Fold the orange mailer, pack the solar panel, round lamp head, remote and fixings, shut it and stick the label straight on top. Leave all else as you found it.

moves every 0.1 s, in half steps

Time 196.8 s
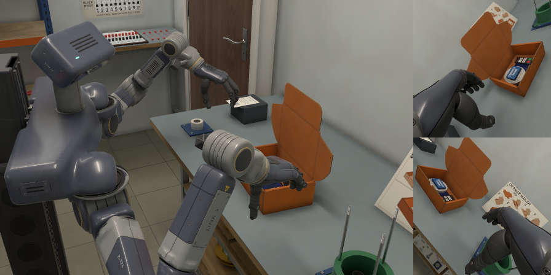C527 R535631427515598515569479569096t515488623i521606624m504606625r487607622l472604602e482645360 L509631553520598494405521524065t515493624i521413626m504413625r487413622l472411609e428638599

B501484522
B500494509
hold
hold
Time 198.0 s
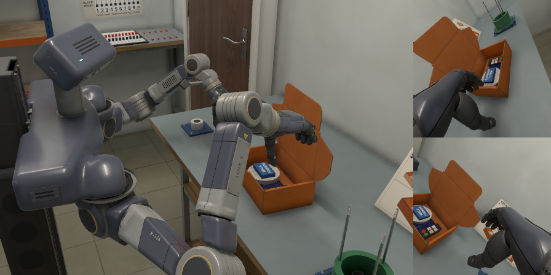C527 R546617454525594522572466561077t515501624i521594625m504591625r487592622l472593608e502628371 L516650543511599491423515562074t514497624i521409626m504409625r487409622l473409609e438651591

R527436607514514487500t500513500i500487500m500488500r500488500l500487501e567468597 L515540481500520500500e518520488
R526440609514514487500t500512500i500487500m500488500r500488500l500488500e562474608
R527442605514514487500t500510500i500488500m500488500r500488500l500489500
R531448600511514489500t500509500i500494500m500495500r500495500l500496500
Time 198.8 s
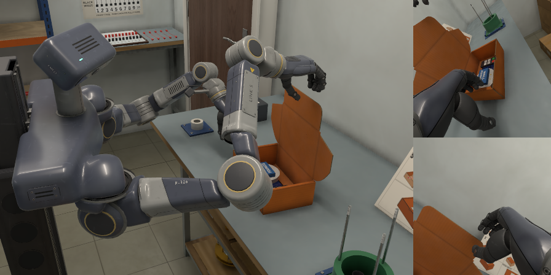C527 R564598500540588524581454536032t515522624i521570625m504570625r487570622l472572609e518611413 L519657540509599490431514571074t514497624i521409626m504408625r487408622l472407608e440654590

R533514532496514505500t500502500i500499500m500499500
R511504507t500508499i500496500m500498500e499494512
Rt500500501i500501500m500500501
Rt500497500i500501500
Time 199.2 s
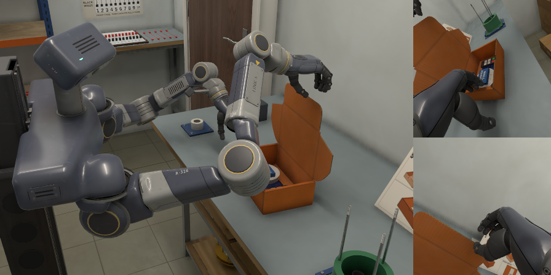C527 R568600504539590520584456531024t515529624i521567625m504568625r487570622l472572609e517608419 L519657540509599490431514571074t514497624i521409626m504408625r487408622l472407608e440653590

Rm500501500
hold
R501502498
hold
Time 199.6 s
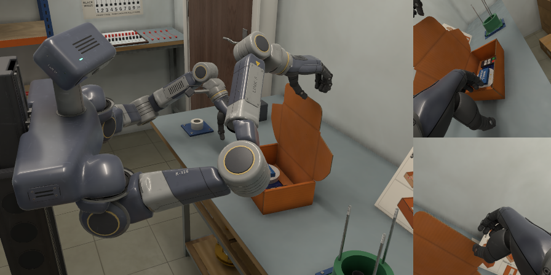C527 R569600504539590520584456531030t515524624i521569625m504569625r487570622l472572609e517609419 L519657540509599490431514571074t514497624i521409626m504408625r487408622l472407608e440654590

R499500498
R498500499
hold
hold
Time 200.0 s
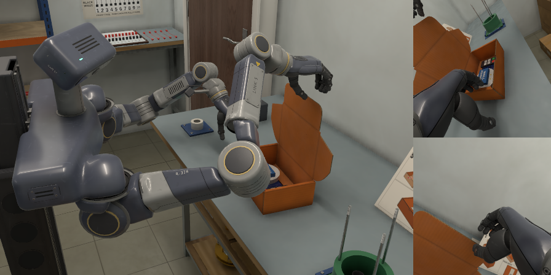C527 R569601504539590520584456531030t515524624i521569625m504569625r487570622l472572609e518609419 L519657540509599490431514571074t514497624i521409626m504408625r487408622l472407608e440654590

R499516498500502500500t500504500i500496500m500496500r500494500l500495500 L498508499
R499532498 L498516499
R498538499500502500500m500495500r500494500l500495500 L500520500
R498534499t500503500i500496500m500495500r500494500l500494500 L499518498
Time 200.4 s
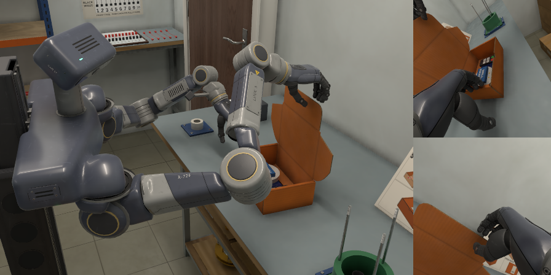C527 R569607504540590519585456530022t515528624i521565625m504564625r487563622l472567609e519612418 L519660541510599489431515571074t514497624i521409626m504409624r487408622l472407608e439656589

R497522497500502500500m500495500r500494500l500494500 L496512499
R499508498t500503500i500496500m500495500r500494500l501494500 L498510499
Rt500503500i500496500m500495500r500494500l501494500
Rt500503500i500496500m500495500r500494500l500494500 L501510498503500503500m501502502
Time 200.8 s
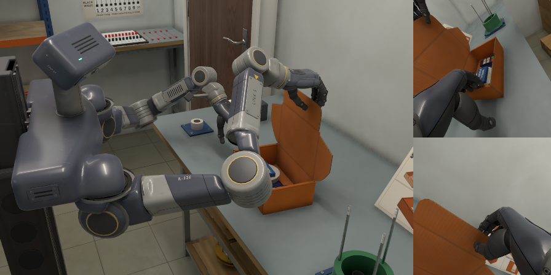C527 R569609504540590519585456529013t515531624i521560625m504558625r487556622l473559609e519614418 L519660541511599489431516571075t514497624i521408625m504407624r487408622l472407608e438657589

Rt500503500i500496500m500495500r500494499l500494500 Li499501500
Rt500504500i500496500m500495500l500495500
Ri500496500m500495500r500498500 L498510499i500501500
R497500497501500496500t499499500i500496500l500499500
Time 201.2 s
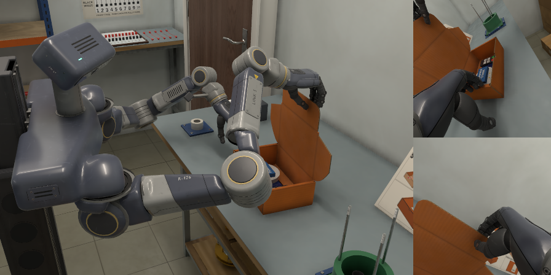C527 R568609504540590519585456529005t515533624i521555625m504552625r487551622l472554610e519614418 L519660541512599489431516571074t514497624i521409625m505408625r487408622l472407608e438657589

R481504493507500481500i500496500e500510471
R466510487514500464500t500501500i500498500r500498500l501498499e501522452 Lm499502502
R461514485516500457500t501511497i500497498m500498499r500497500e501532451
R461520485516500457500t502521493i499493496m500496497e501538459 L499510498m499503502
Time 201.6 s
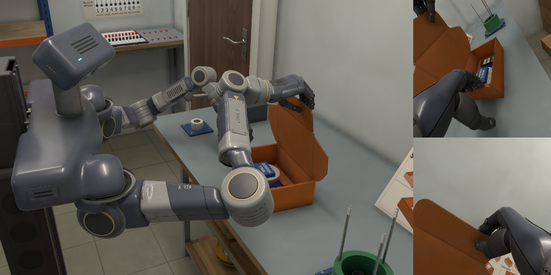C527 R562611502563573527569432524001t515534624i521551624m504550625r487550622l472555610e519618409 L519660541512599489431516571074t514497624i521409625m504408625r487408622l472407608e438657589

R464530486516500457500t503526490i499490495m501494497r501495498e501546467
R468538487516502457500m501494497r502494497l501496499e502550471
R474552489516502459500t502521492r502493497e501558480
R481564493516502459500i499489495m500492496r502492496e503570488
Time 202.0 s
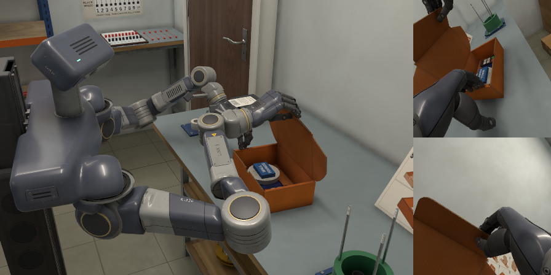C527 R555615500581548533545412516000t516539623i521552624m505552625r487551623l472555610e519628402 L519660541512599489431516571074t514497624i521409625m503408626r487408622l472407608e438657589

R491572495514502462500t501518493m500491495l501495498e502574494 Lm501503501e502498499
R498572499513500468500l500498499e498566499
R510570503511500474500e497558503 Lm500503501
R517562505509500482500t502521491i500492497r501494497e496548505
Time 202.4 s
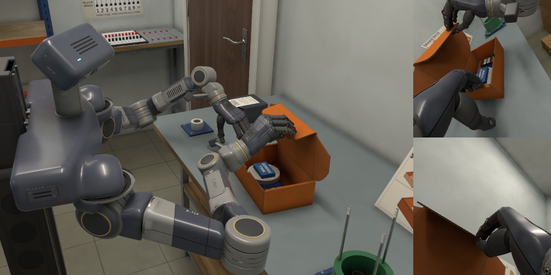C527 R554628499591518537517402506001t515536624i520551624m504554625r487552623l473551608e519641401 L519660541512599489431516571074t514497624i521409625m504408626r487408622l472407608e438657589

R515548504504500495500e498528508
R512534503t503523490m501490496r501494497
hold
Lm501503500
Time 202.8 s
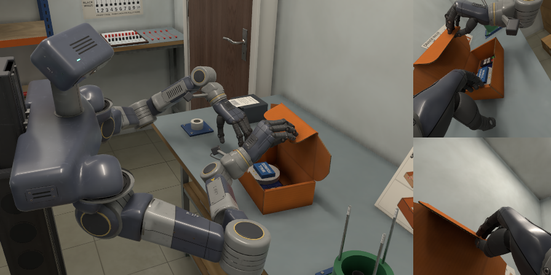C527 R555630500592513537512401505003t515538623i520554625m504557626r487555624l473551608e519644402 L519660541512599489431516571074t514497624i521409625m504408626r487408622l472407608e439657589

Rt502517493i500491496m501490496r501494497
R504522499494496523500t500506498i500497499m500496499r500498499
R499524496487492538500t500499500i499500500m499500500r500501500l500501500
R499524496485494546500t500498500i499500499m500499499r500500499l500502500e497478482 Lm501503501
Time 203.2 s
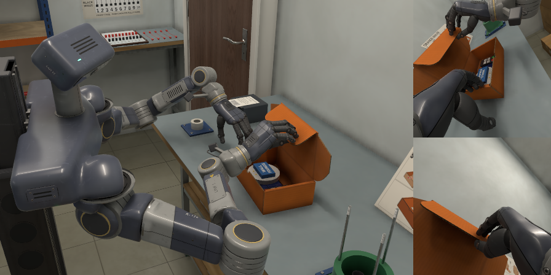C527 R554633499587529539527404511013t515532625i520557626m503564629r486561625l473552608e518643399 L519660541512599489431516571074t514497624i521409625m504408625r487408622l472407608e439657589

R503524497485498546500t500499499i500501499m500498498r501500499l500504500e500472494
R510526501484500541500t500500499i500503500m501497498r501500499l500505500e502474501
R514524502486500538500t500490500i501513500m501507497r501510499l498516501e501480502 Lm500503502
R517520505489500532500t500481501i501518500m501517498r500520498l498520501e502486501
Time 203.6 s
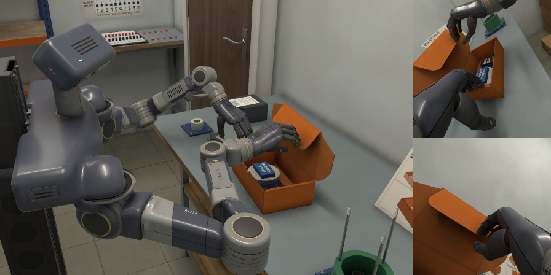C527 R556639499575557534553418521023t515528624i520564625m504568626r488565623l472563609e518638399 L519660541511599489431516571074t514497624i521409625m504409625r487408622l472407608e439657589

R519518505491500525500t500475501i501524500m501522497r500526498l500524502e502484507
R519518505493500517500t500478500i500523500m500527496r500520499l501525499
R515514504497500512500i500516500m500523496r500514499l501515499
R506510502m500517498l501507498
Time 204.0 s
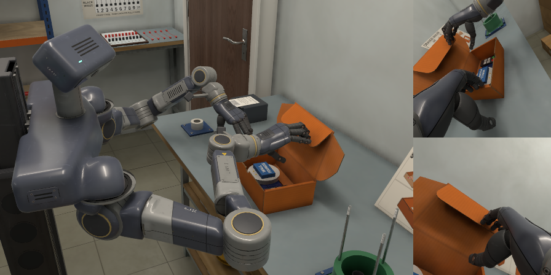C527 R559642500568567532562426524076t515503624i521590625m504599622r487590621l472590609e519636399 L519660541512599489431516571074t514497624i521409625m504409625r487408622l472407608e439657589

R492506498m500499502r500504500l500504499 L498508499
R468496489m500491504r500502500l500503499 L498488499m500503501e508478502
R441486480m500490503 L500464500501498502500e509466505
R428474474m500493502 L514446508492480490500m500500499e498478506
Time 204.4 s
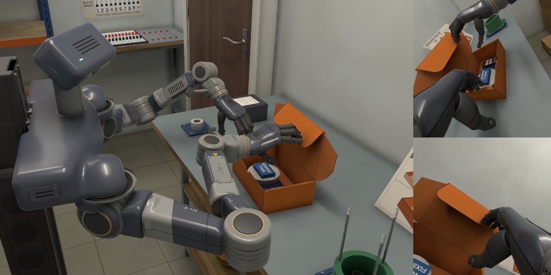C527 R550641497567567532562425524076t515502624i521591625m504594625r487593621l472593608e518635399 L520655541512599489429516569072t514497624i521409625m504411626r487408622l472407608e440654590

R432468469499496502500m500495501r500499500 L528442518485460479500m500498499
R467474447498480506500m499496500e467532416 L532442525480450474500m500497499
R505482421497464510500e427574360 L532444527481450472500
R539480405498464514500m500499500e406544360 L530444525481450472500
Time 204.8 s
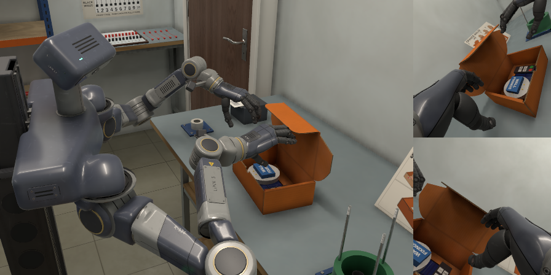C527 R545637487559570540562429534073t515502624i521591625m504590625r487592621l472593608e510641382 L527644546533593484416537540074t514497624i521409625m504409625r487408622l472407608e435655591

R562474409497474518500m500501500 L528444526481450472500
R579472424495484517500 L529452531482454474500
R589476439495492517500 L535462530483460479500
R592486467499498512500m500501500 L550478528488474484500
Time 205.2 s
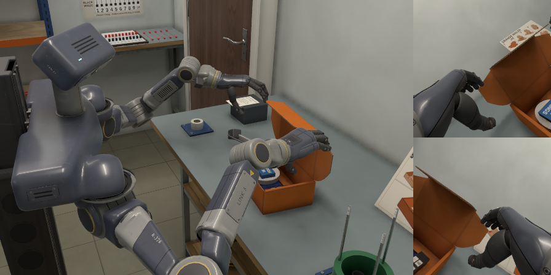C527 R564631470542579544566440545074t515502624i521591625m504591625r487592621l472593608e497634366 L537632553557581487418557501074t514497624i521409625m504408625r487408622l472407608e435656591

R587498493e523488523 L565494528494486490500
R582506512502502501500e534500534 L575504529498492493500
R579506522502504499500e542508545 L577506527499496496500
R578508526503504497500 L577508527501498496500
